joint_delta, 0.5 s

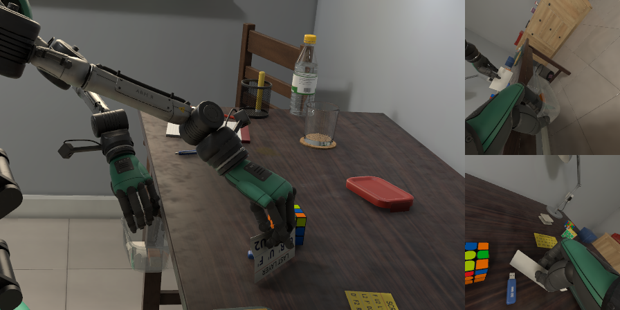R joints 45 99 -54 91 50 -37 78, 494 -663 817, 21 -6 -98, 61 -77 18, 0, tips 15 36 123, 21 49 125, 5 48 125, -13 46 121, -28 89 109. L joints 66 -11 -93 74 45 -35 -11, 355 -333 695, 27 -23 -94, 16 97 -19, 0, tips 15 -36 124, 21 -51 125, 4 -51 123, -13 -51 122, -29 -49 109. Torso joints 167. Camera -55 -1638 1343, 40 85 -33, 92 -39 9

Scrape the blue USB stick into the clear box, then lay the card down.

R497494498494494504504500t500510497i499493497m500496498r500499499l500501499 L500499500497502502498500t500486495i500504499m500501499r501503499l501500500
